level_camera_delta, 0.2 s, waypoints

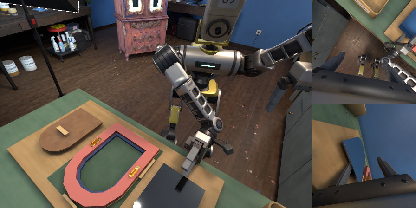R 106 464 239, -58 14 -80, -8 -99 -11, 78. L 374 266 309, 0 100 0, -98 0 19, 110. Base. Camera 1333, 3 64 77, 100 -4 0

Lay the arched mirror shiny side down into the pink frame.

R493500490500500500501 L500500500 B500500500
